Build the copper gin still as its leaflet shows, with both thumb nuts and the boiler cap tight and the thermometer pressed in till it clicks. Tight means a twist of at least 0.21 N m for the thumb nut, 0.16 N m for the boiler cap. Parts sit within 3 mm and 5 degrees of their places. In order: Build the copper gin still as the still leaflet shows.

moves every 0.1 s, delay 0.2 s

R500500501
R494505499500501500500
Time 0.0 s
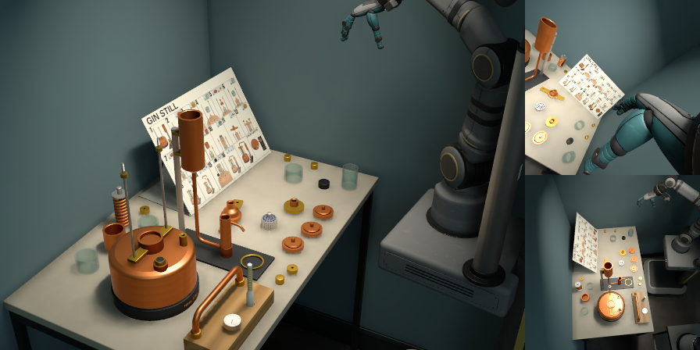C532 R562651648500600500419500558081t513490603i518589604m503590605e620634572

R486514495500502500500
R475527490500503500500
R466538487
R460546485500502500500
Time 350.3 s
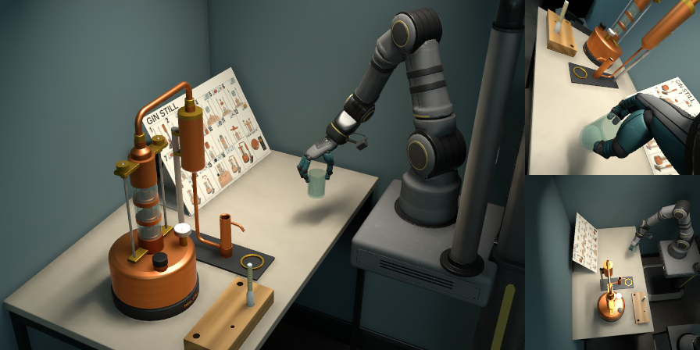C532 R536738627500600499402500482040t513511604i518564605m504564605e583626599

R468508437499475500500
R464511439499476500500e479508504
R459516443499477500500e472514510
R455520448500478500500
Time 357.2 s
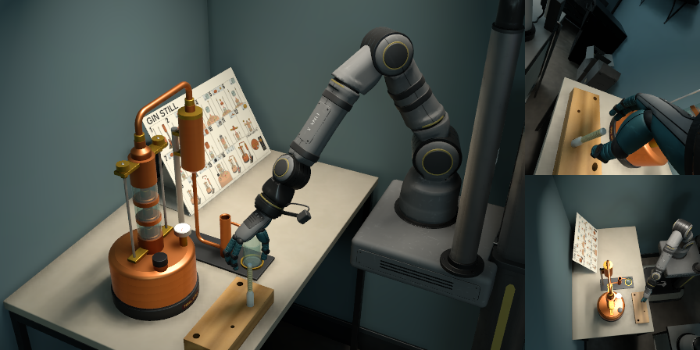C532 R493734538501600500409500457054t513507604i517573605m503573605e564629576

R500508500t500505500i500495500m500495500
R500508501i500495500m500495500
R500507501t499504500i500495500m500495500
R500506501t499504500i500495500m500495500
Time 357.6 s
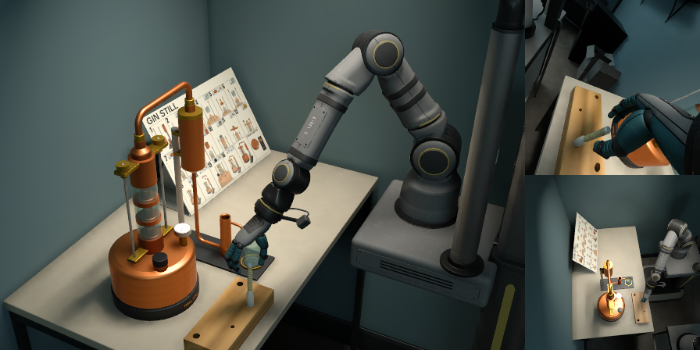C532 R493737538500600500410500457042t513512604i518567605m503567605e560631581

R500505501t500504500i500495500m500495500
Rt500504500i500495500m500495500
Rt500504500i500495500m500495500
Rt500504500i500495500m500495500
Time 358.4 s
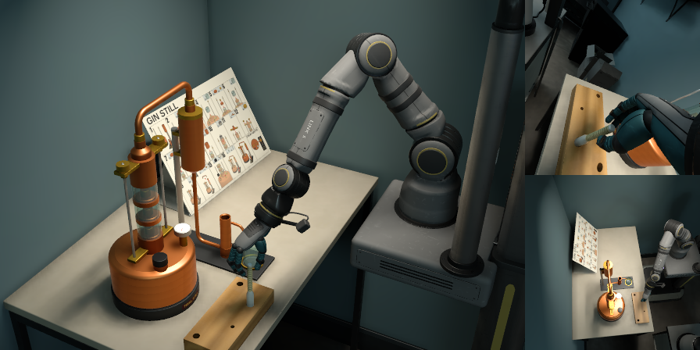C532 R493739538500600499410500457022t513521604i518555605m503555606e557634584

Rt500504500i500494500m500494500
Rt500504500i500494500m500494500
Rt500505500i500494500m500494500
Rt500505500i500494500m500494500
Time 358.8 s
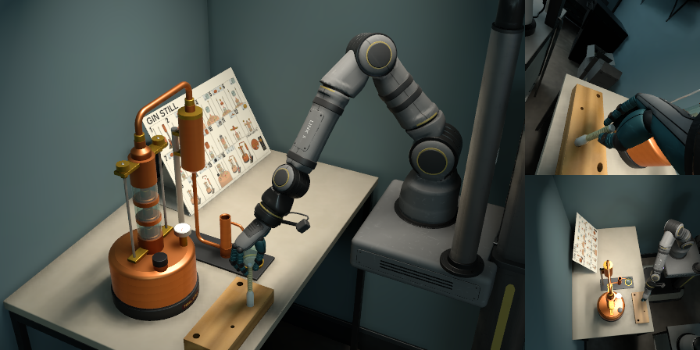C532 R493739538500600499410500457012t513524605i518549606m503549606e557634584

Rt500501499i500498499m500499499
Rt500505498i500495497m500499498
Rt501510497i499494497m500499498
R500497501t501511497m500498499
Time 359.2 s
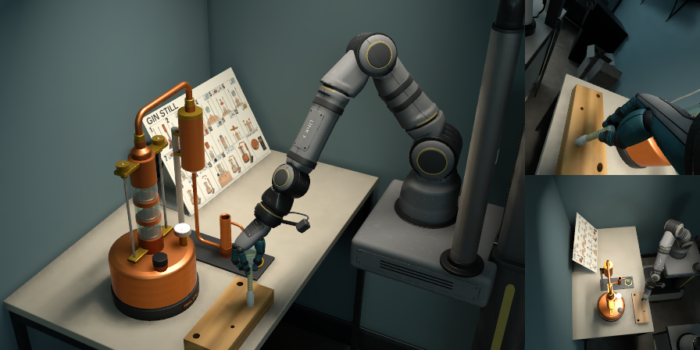C532 R493739538500600499410500457005t513526605i518544606m503544605e557634584

R500493501m501497499
R501488501i500493497
R501483501
R501480501
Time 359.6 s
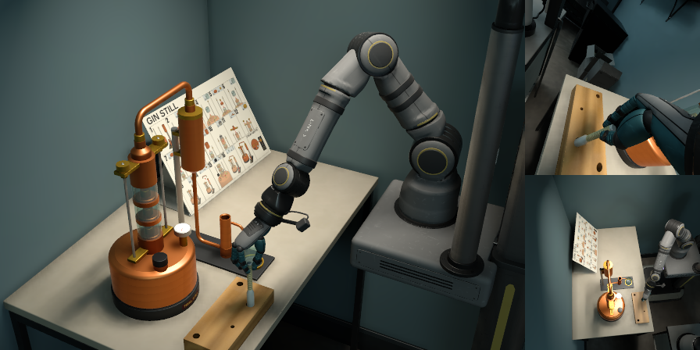C532 R493738538500600499410500457004t513528604i517545606m503544605e558633583

R500477500e528484455
R499475501e529486456
R497472504499499500500t502508498i499495498
R495471515t502507498
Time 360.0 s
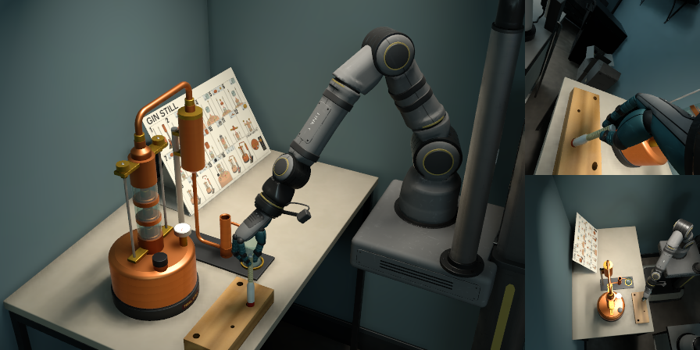C532 R493732538501600500410501457003t513528604i518544605m504544605e564628575

R490471529
R486469542
R483467552
R482465559501499500500
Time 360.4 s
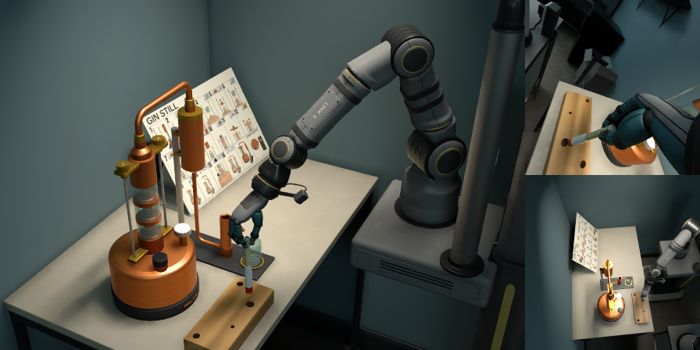C532 R492724542500600499410500456004t513528604i518544605m504543605e572625567

R484466563
R484469565500498500500t501509497i499494498
R485475567500498500500t501510497
R483481567500497500500i499493498
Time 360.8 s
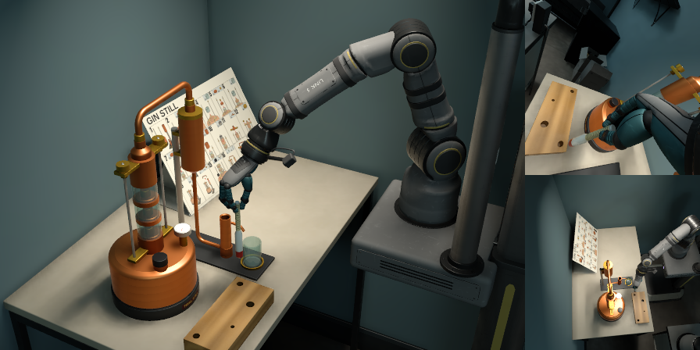C532 R486711562501600499410500456004t514528604i518544605m504543605e574624571

R481485566t501510497i499492497
R483491557500498500500
R486497543500498500500
R491502528m500497498
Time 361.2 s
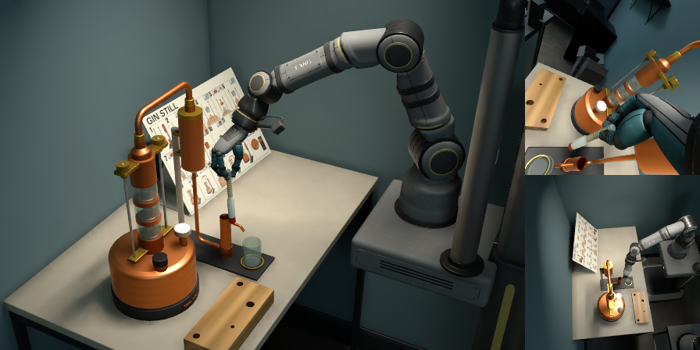C532 R480705584501600499412500453003t514528604i518545606m504543605e570625575

R495505516
R498504508500499501500
R499502503
R500501501
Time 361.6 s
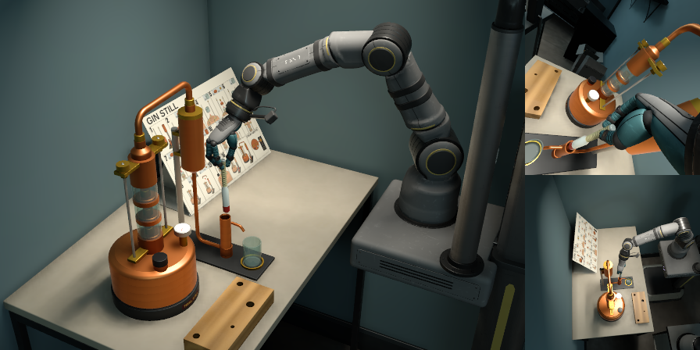C532 R477705593501600499412500452003t514528604i518544606m504543605e564628578

hold
hold
hold
Rm500497499
Rt500510497i499494498
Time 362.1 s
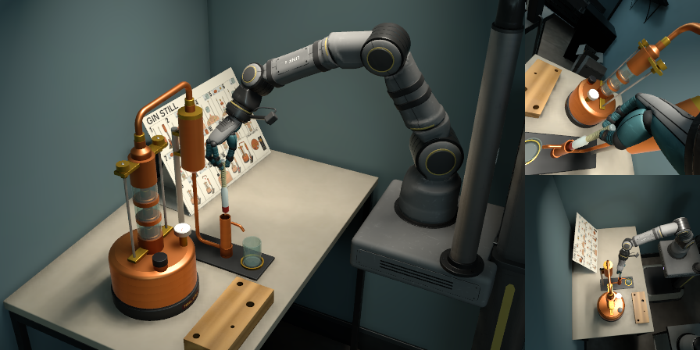C532 R477706593500600499413500451003t514528604i518544606m504543604e564629578

Rt499510497
hold
Rt499510497
Rt499510497i500493497
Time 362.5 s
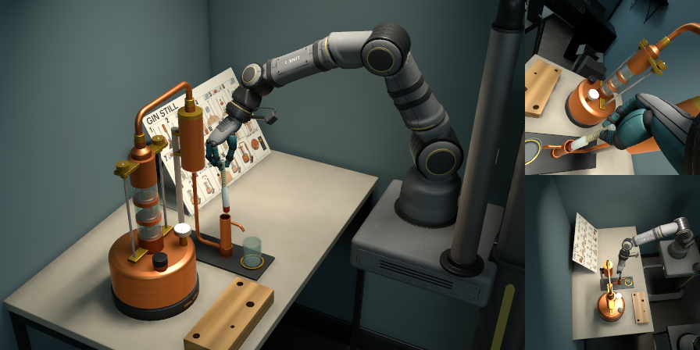C532 R477706593500600499413500451003t513529604i517545606m504544605e564629578

hold
hold
hold
R501500501499500501500
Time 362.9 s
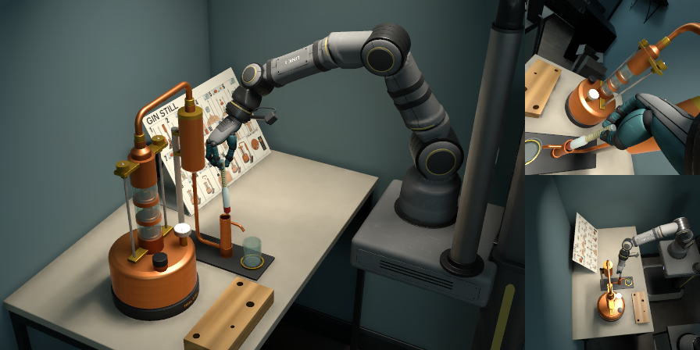C532 R477706593500600499413500451003t512529604i518544605m504544605e564629578

R501500501499500503500
R501501501499500503500
R501503501499500503500
R501505501499500502500
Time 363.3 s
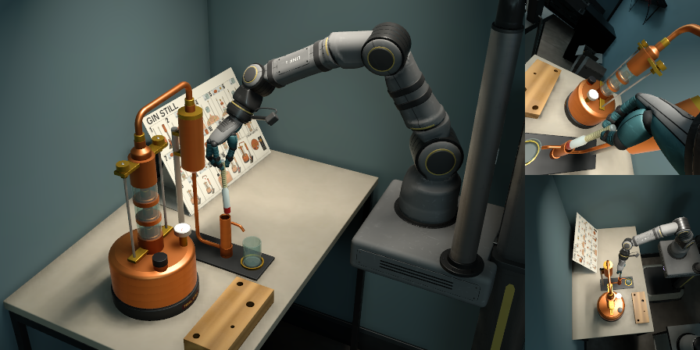C532 R477706593498600498413498451003t512529604i518544605m504544605e564629578

R501507501
R500510501
R500512501
R500515501
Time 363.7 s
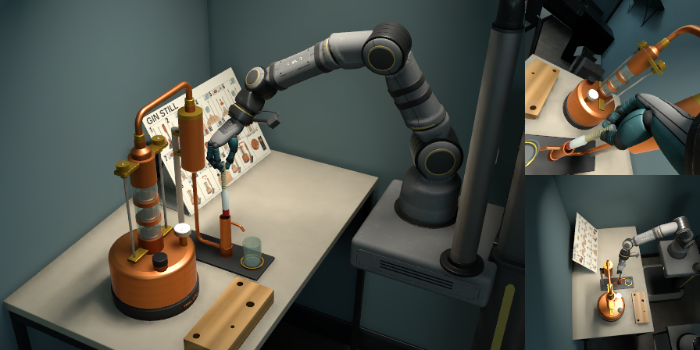C532 R478708593496600497413495451003t512529604i518544605m504544605e564628579

R500518501
R500522500
R500527501
R500532501
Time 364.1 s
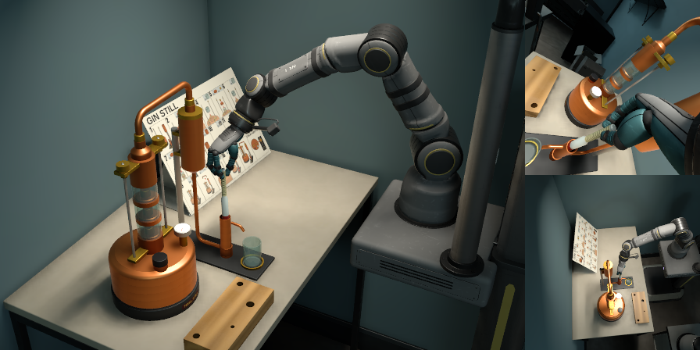C532 R477712593496600497413495451003t512529604i518544605m504544605e562630579

R501536501
R501534500
R501528501
R500520501
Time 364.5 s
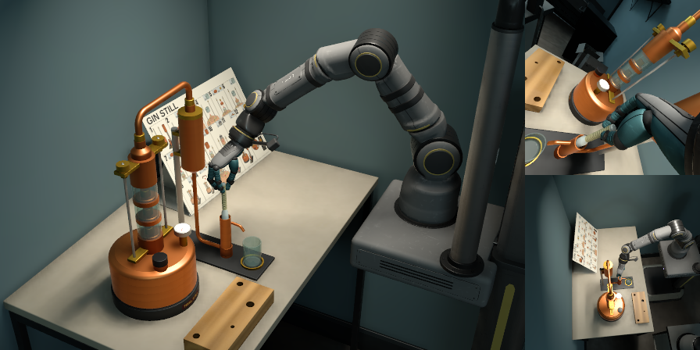C532 R477724593496600497413495451003t511529604i518544605m504544605e558633581

R500513501
R500509500
R500505500
hold
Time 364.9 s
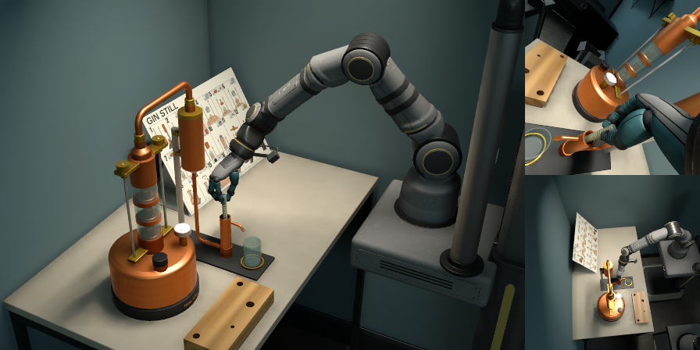C532 R478730593496600497413495451003t511529604i518544605m504544605e555635582

R500501501
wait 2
R500501500501500498500t501505499i500497499m500498499
R500501500502500496500t501500500i500500501m500499500
R500501500502500496500t500499500i500501500m500501500
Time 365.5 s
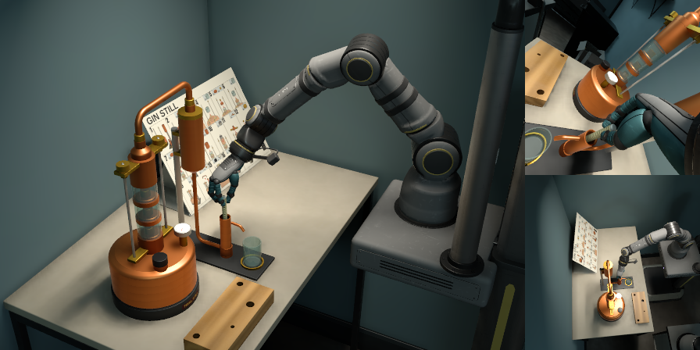C532 R477732593496600497413495451003t511529604i518544605m504544605e554636583

R500499500t500498500i500502500m500502500
R500489501t500498500i500504500m500503500
R501477501t500498500i500504499m500504500
R506468502500499500500t500492500i500511498m500511500
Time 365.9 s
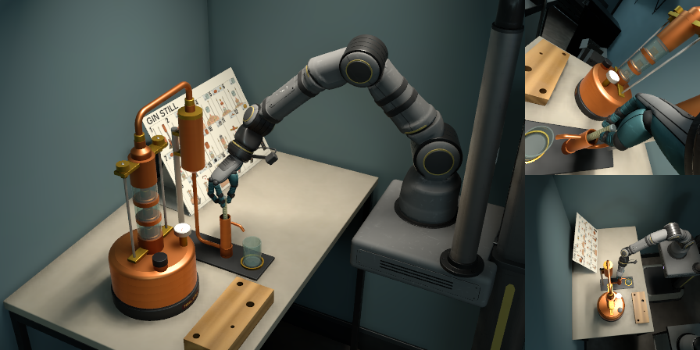C532 R477732593500600499413499451006t512526604i518545606m504545605e553636581

R513466502t501487500i500516500m500511500
R527464505500498499500t501483500i499517500m500515500
R540463507500498499500t501486500i500517500m500516500
R552466511500498500500t500493500m500513500
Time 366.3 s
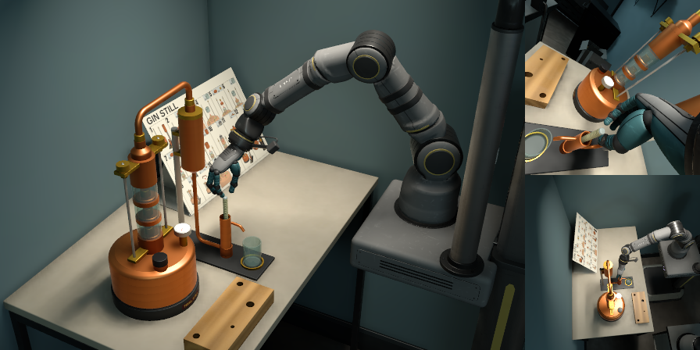C532 R479723593500600499413500450022t512519605i518553605m504554605e558633580

R558471514500498500500t500498500
R560478516500498499500i500503500
R557483515499497499500
R545488512499497499500
